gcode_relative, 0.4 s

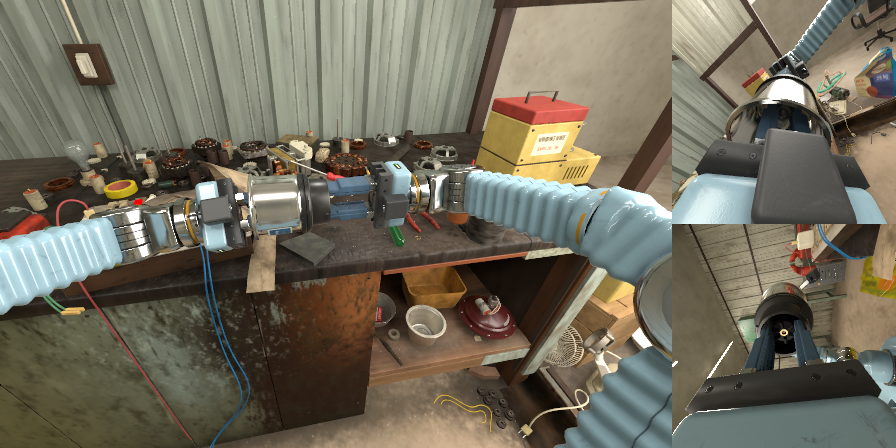R 443 -73 191, -1 100 0, 1 0 -100, 30. L 442 -16 193, 7 -100 7, -69 -9 -71, 20. Camera 59 -16 417, 81 -15 -57, -18 -98 0

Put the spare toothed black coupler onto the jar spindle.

T1 G91 G1 X0.2 Y-4.7 Z-0.4 A0.0 B0.0 C0.0 S29.1
T2 G91 G1 X0.0 Y0.0 Z0.0 A0.0 B0.0 C0.0 S10.8
